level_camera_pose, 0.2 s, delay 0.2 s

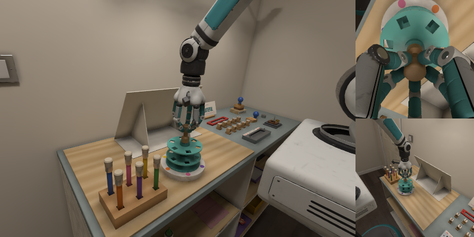R 50 241 562, 0 100 0, -44 0 90, 23, tips 0 -20 145, 19 -6 146, 12 16 146, -11 16 146, -18 -6 146. Base. Camera 420, 3 35 94, 100 -8 0
R512560391500600500456500590023t500500500i500500500m500500500r500500500l500500500 B500500500

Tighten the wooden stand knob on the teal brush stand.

R512560391500600500538500593009t500514492i479509486m486483487r512483488l521505487
